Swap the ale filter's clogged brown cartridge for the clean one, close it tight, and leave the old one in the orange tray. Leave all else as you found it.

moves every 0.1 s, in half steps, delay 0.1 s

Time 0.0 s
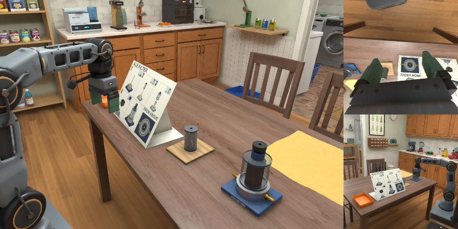C528 R438601450500600499427501569094e398555376

hold
E510502
E534508
E567517
E598524
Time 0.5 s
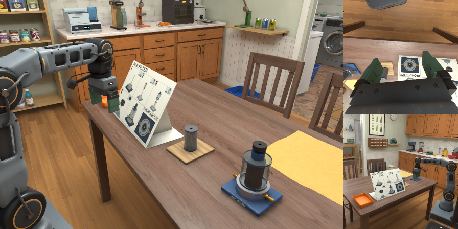C528 R438601450500600499427501569094e398555376

E618529
E623530
E611528
E584521
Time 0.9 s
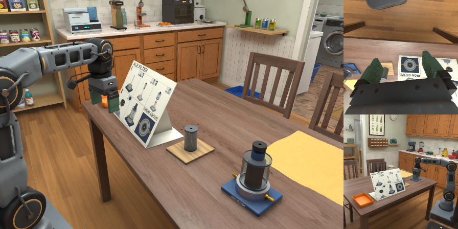C528 R438601450500600499427501569094e398555376

E549512
hold
hold
hold
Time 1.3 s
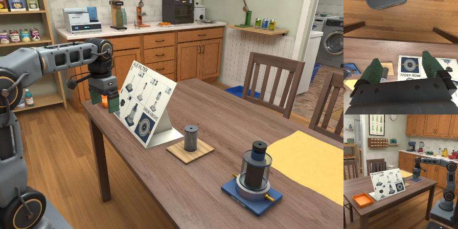C528 R438601450500600499427501569094e398555376

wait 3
R500498500
R500492500e500492500
R500482500e500482500
R500472500e500470500
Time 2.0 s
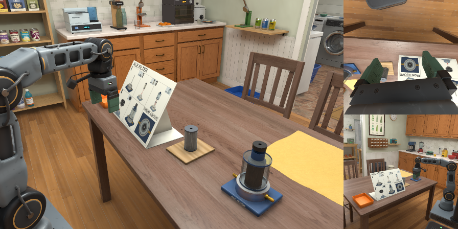C528 R438601450500600499427501569094e398555376

R500462500e500462500
R500454500e500458500
R500448500e500458500
R500452500e500460500
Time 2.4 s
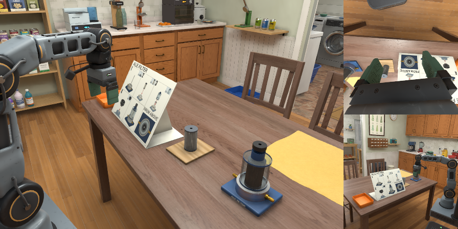C528 R438592450500600499427501569094e398547376

R500456500e500460500
R500462500e500460500
R500462500e500460500
R500464500e500460500
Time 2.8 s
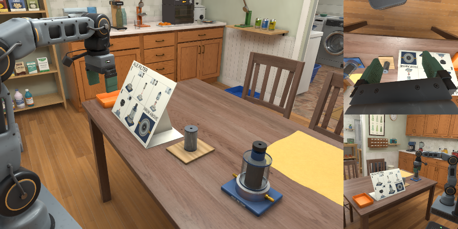C528 R438582450500600499427501569094e398538376

R500460500e500458500
R502458499e500458500
R502458499e500458500
R500460500e500458500
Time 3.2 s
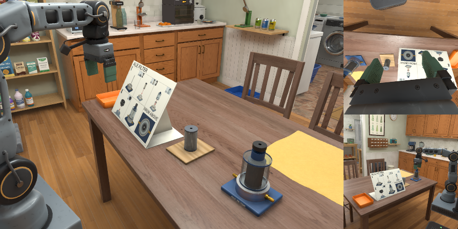C528 R438573450500600499427501569094e398529376

R500456500e500458500
R500458500e500458500
R500460500e500458500
R500460500e500458500
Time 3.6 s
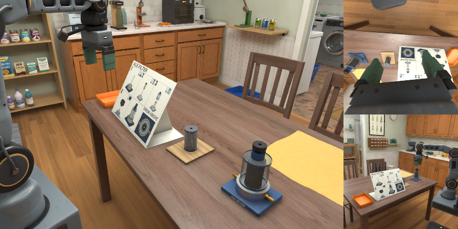C528 R438564450500600499427501569094e398520376

R500458500e500460500
R500460500e500460500
R500468500e500460500
R500478500e500464500
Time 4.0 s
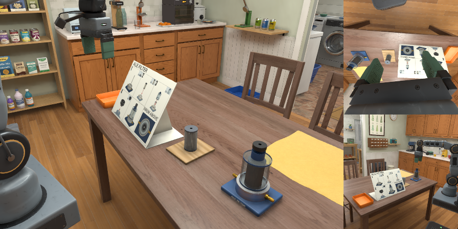C528 R438555450500600499427501569094e398511376

R500486500e500480500
R500496500
hold
hold
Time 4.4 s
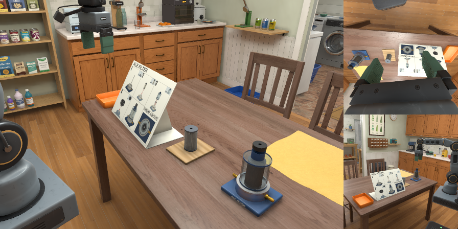C528 R438552450500600499427501569094e398506376

hold
B504500496
B516500487
B531499474
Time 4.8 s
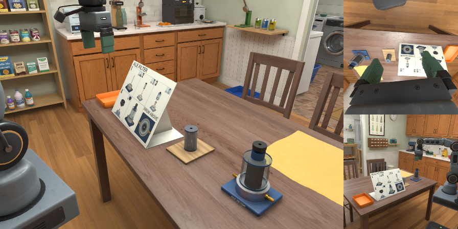C528 R440552450500600499428501569094e399506376

R507502505 B544498461
B552498454
B556498453
B555498453
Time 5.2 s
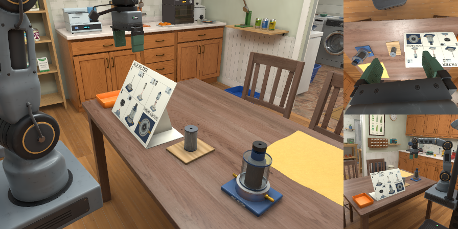C528 R466552457500600499437501577094e413506387

R501500498 B550498456
B542498465
R498498499 B529499477
B514500491
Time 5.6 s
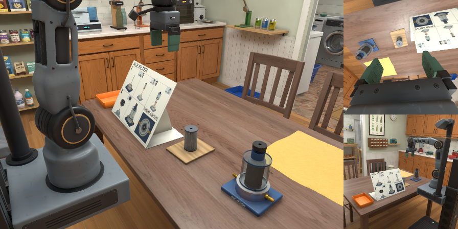C528 R493552460500600499447500585094e433506398

R496498499
R494498498
hold
hold
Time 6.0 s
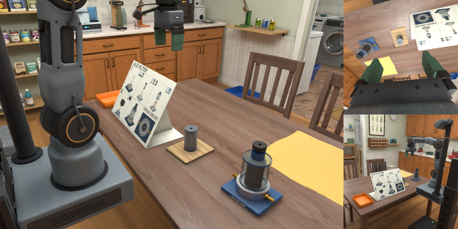C528 R494552461500600499447501585094e436506399

hold
R517510485500522500468
R537522470503546499500
R555532455503568499500
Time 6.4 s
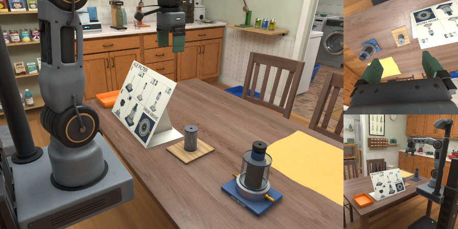C528 R497554459500600499458500591094e436506399

R567538444500584500500
R573544438500592500500
R574544437500594500500
R575544435498594499500
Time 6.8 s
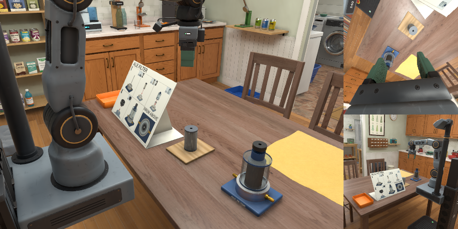C528 R511563446500600501521499598067e439506400

R576544438498594499500
R576544438500596500500
R574544437500594500500
R575544435500594500500
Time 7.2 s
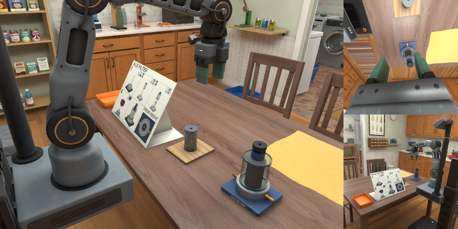C528 R528572432499600500581500559062e448508401

R577546436498596499500
R576546438498596499500
R576544438500596500500
R574544437500594500500
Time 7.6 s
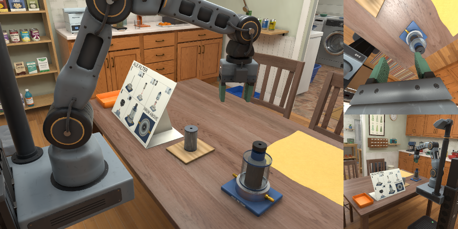C528 R544582418499600500599501489062e462512401

R573546438498590499500
R565550447498578499500
R550554459499562497500
R526552479499534497500
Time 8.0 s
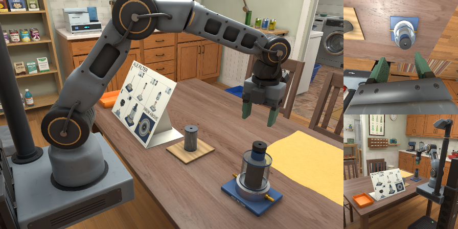C528 R559593405499600500574501432062e476520398

R511542495500512500500
R503524499500502500500
R500508500
hold
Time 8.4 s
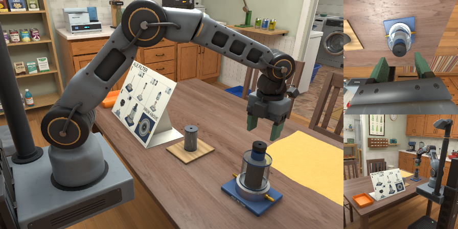C528 R561601403500600500566500425062e481524397

hold
R502500501
hold
R499510502500500500492
R498526503
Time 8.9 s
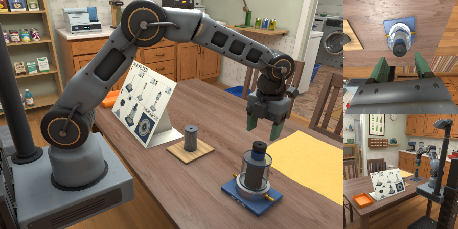C528 R561601403500600500566500425062e481524397

R499540504
R501546503
R499542502
R500538500
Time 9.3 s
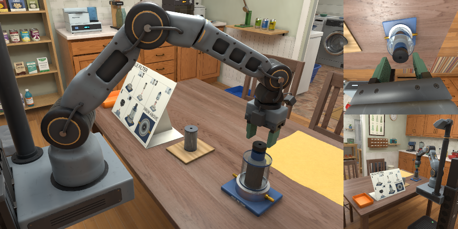C528 R561608404500600500566500425054e483526398

R500526500
hold
hold
hold
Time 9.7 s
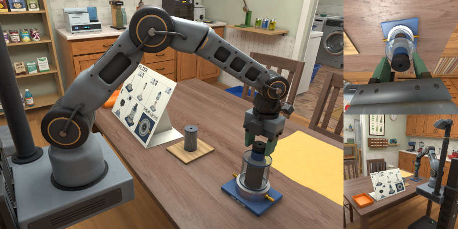C528 R560614404500600500566500425054e484527398

hold
R500500500500500500460
R500500500500500500460
R500500500500500500460
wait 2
R500500500500500500460
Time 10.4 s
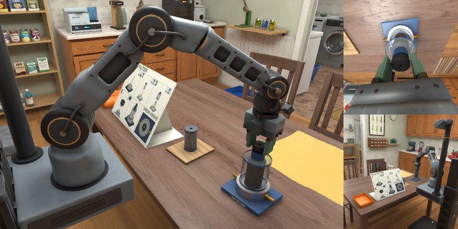C528 R560614404500600500566500425041e484527398

R500500500500500500490
R500500500500500500490
R500500500500484500490
R502500501500454500500
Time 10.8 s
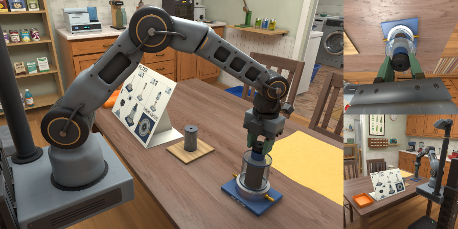C528 R560614404500600500567500426039e484527398

R502500501500424500500
R502498501498400499500
R500498500498388499500
R500498500498382499500
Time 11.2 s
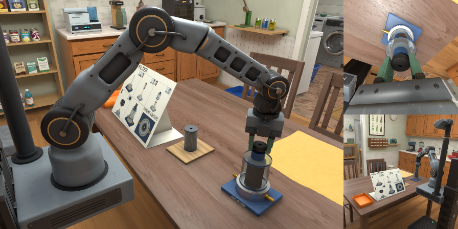C528 R561614404500600500598500479039e484527398

R499498502498382499500
R499498502499384497500
R499498502499386497500
R499496502499384497500
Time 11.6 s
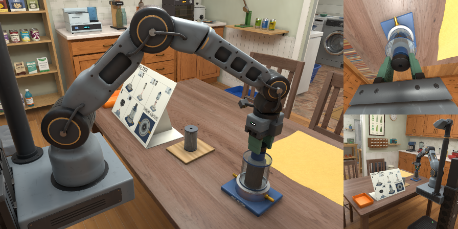C528 R561614404499600500578501563039e485527398

R499496502501382498500
R499496502501382498500
R497496501501382498500
R497496501501382498500
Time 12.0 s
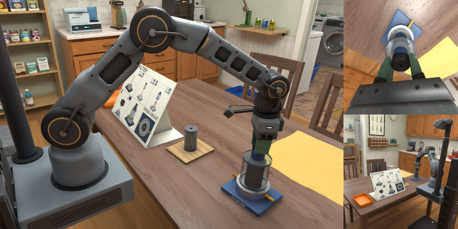C528 R561614404500600500500500600039e485527398

R497496501500384500500
R498496499498384499500
R498494499498384499500
R499494497498384499500
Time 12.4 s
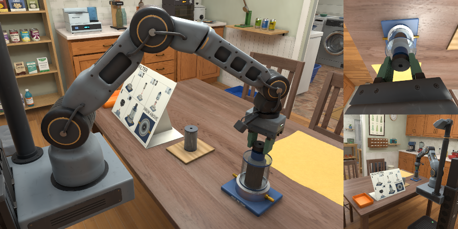C528 R561614404500600500422500563039e485527398

R499494497499382497500
R499494497499382497500
R499494497499384497500
R501494498499384497500
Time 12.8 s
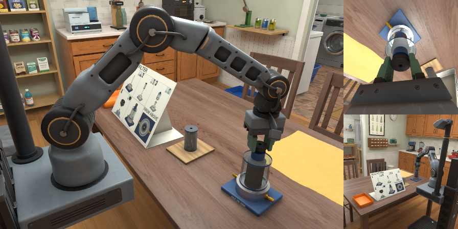C528 R561614404499600500402499479039e484527398

R501494498499392497500
R501492498499410497500
R501492498499440497500
R501492498499474497500
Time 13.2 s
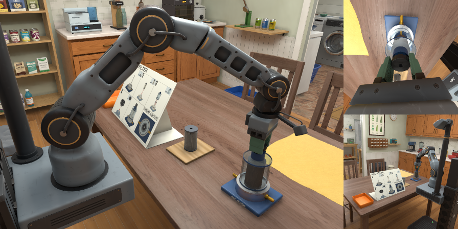C528 R560614404499600500441499419039e485527398

hold
hold
R503494499501500498510
hold
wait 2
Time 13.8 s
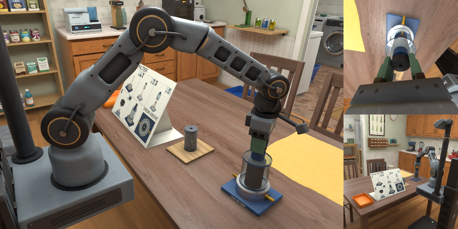C528 R560614404499600500447499415039e485527398

hold
hold
R500500500500506500500
R500500500500532500500
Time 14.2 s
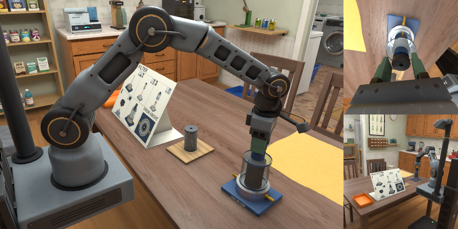C528 R561613404500600500447500415049e484527398

R499500502500560500500
R499500502500588500500
R500500500500608500500
R500500500500616500500
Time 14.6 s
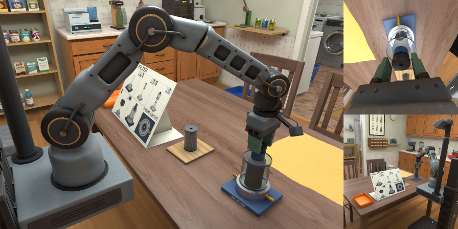C528 R561613404500600500417500445049e484527398

R500500500502616501500
R500500500502616501500
R499500497500614500500
R500500500500616500500
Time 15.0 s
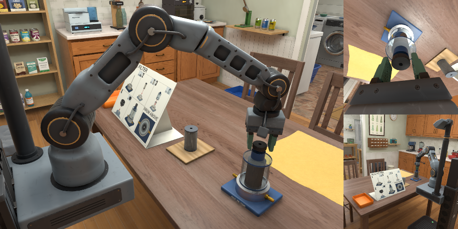C528 R561613404500600500404500530049e484527398

R500500500502618501500
R500500500502616501500
R500500500500614500500
R500500500500616500500
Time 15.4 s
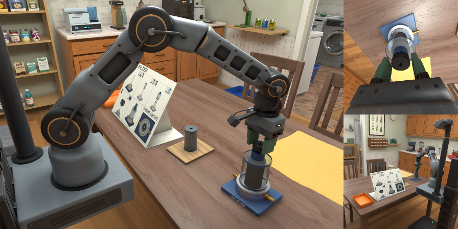C528 R561613404500600500463500593049e484527398

R500500500502616501500
R500500500502614501500
R500500500500614500500
R500500500500616500500
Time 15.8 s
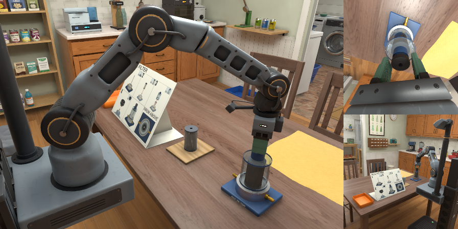C528 R561613404500600500548500588049e484527398

R500500500500616500500
R500500500500616500500
R500500500503616499500
R500500500503616499500
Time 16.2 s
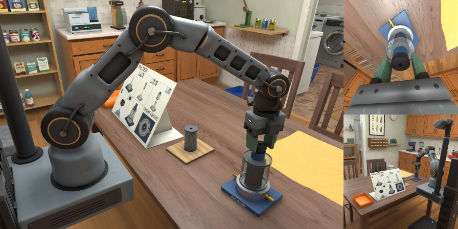C528 R561613404500600499598500518049e484527398

R500500500500612500500
R500500500500596500500
R500500500500576500500
R500500500500544500500
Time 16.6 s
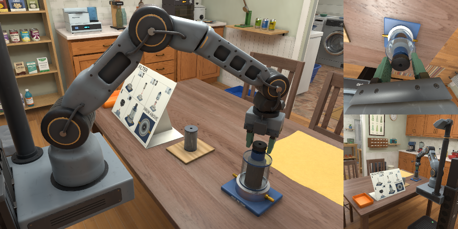C528 R561613404500600500580500440049e484527398

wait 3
R500500500500500500460
R500500500500500500460
R500500500500500500460
hold
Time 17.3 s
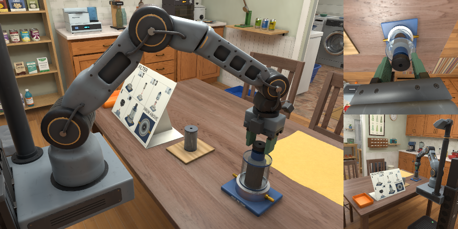C528 R561613404500600500567500425049e484527398

hold
R500500500500500500461
hold
hold
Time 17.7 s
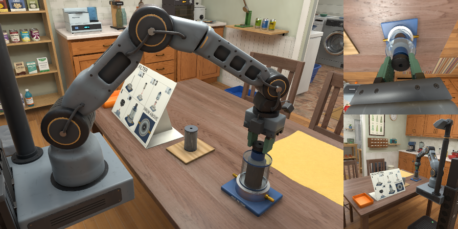C528 R561613404500600500567500425038e484527398

R500500500500482500500
R500500500500454500500
R500500500500424500500
R500498500500402500500
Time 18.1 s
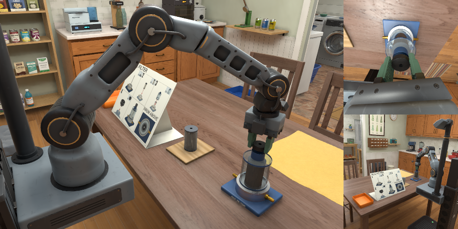C528 R561613404500600500582500443038e484527398

R500498500500388500500
R500498500498386499500
R500498500498382499500
R500498500498384499500
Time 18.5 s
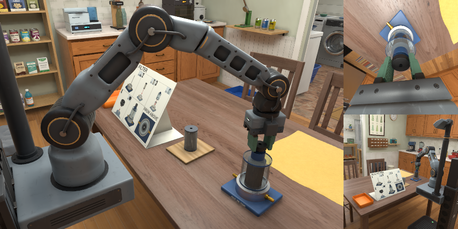C528 R561613404500600500597500525038e484527398

R501498498498384499500
R501496498498382499500
R503496499499384497500
R502496501499384497500
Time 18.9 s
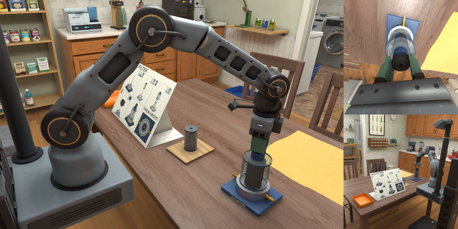C528 R561613404499600500542500591038e484527398

R502496501499384497500
R502496501499384497500
R502496501499384497500
R502496501499384497500
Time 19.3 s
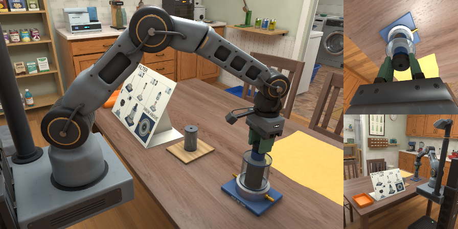C528 R561613404499600500456499590038e484527398

R502494501499386497500
R502494501499382497500
R502494501499382497500
R502494501499384497500
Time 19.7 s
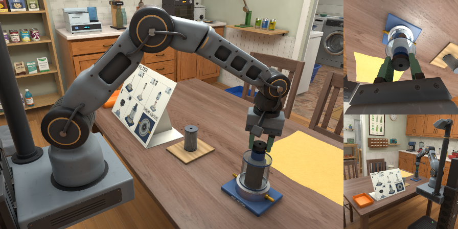C528 R561613404499600500403499523038e484527398

R502494501502384497500
R501494503502384497500
R501494503501394498500
R499492502501412498500
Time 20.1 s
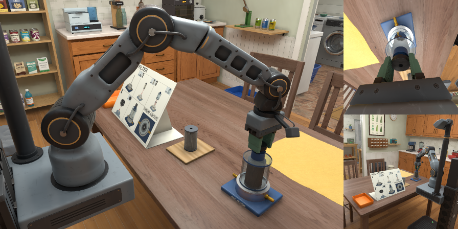C528 R561613404499600499421499439038e484527398

R499492502501442498500
R499492502501474498500
hold
hold
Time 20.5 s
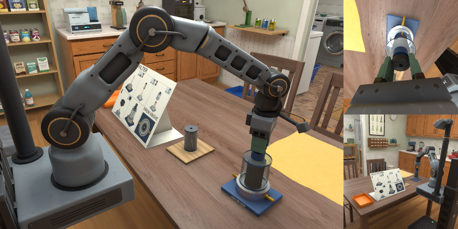C528 R561613404499600499447499415038e484527398

R499492502501500498511
hold
hold
hold
R500494500501502498500
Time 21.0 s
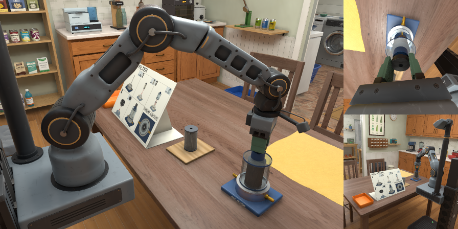C528 R561613404499600499448499415040e484527398

hold
R499504497500506500500
R498502499500532500500
R500500500502562501500
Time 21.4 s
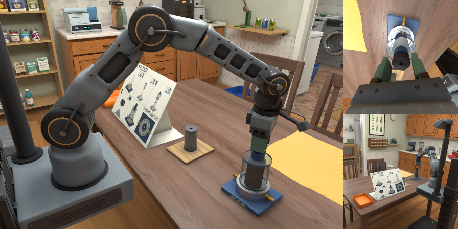C528 R561612404500600500446500416049e484527398

R500500500502588501500
R500502500500606500500
R500502500500614500500
R500500500502616501500
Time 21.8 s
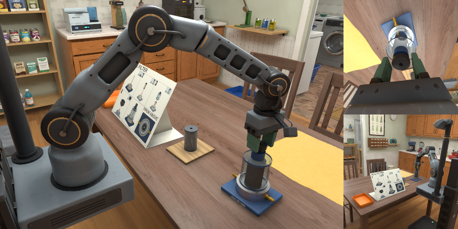C528 R561612404500600500407500464049e484527398

R498500499502618501500
R500500500500616500500
R499500502500616500500
R499500502502614501500
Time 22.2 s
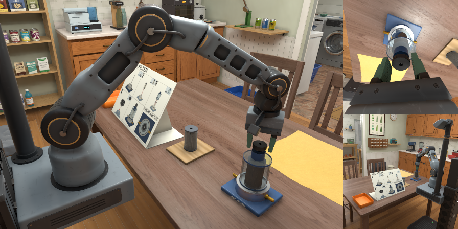C528 R561613404500600500413500550049e484527398

R500500500502616501500
R500500500500618500500
R500502500500616500500
R500500500502614501500
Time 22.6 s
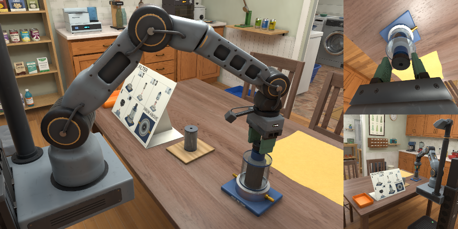C528 R561613404500600500484500599049e484527398

R500500500502616501500
R500500500500618500500
R500502500500616500500
R500500500502616501500
